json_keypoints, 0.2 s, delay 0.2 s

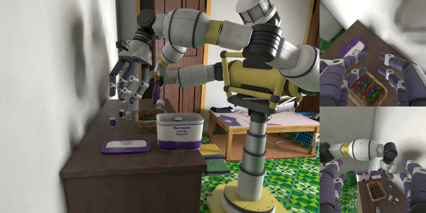R 591 -117 1284, 71 69 -12, 70 -69 16, 202, tips 29 -117 235, 29 116 235, -29 116 235, -29 -116 235. L 951 -20 1020, 43 11 -89, 26 -96 1, 39, tips 29 32 234, 29 -33 235, -29 -33 235, -29 33 235. Camera 1243 800 1204, -48 -83 -26, -87 50 0
{"right": {"points": [505.1, -199.8, 1298.9, 512.7, -39.9, 1266.2, 668.4, -193.7, 1301.9], "thumb": [29.5, -116.6, 234.6], "index": [29.5, 116.4, 234.7], "middle": [-29.5, 116.4, 234.7], "ring": [-29.5, -116.4, 234.7]}, "left": {"points": [898.8, -32.9, 1127.4, 958.6, -48.3, 1020.3, 942.9, 8.9, 1019.8], "thumb": [29.5, 32.3, 234.2], "index": [29.5, -32.6, 234.6], "middle": [-29.5, -33.2, 234.7], "ring": [-29.5, 33.1, 235.1]}}

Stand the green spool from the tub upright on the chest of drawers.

{"right": {"points": [505.3, -199.6, 1299.0, 513.2, -39.8, 1266.2, 668.5, -193.9, 1301.8]}, "left": {"points": [868.1, 21.2, 1128.4, 928.6, 25.7, 1020.7, 896.4, 75.6, 1021.0], "thumb": [29.5, 32.4, 234.2], "index": [29.5, -32.2, 234.0], "middle": [-29.5, -33.3, 235.1], "ring": [-29.5, 33.6, 235.2]}}
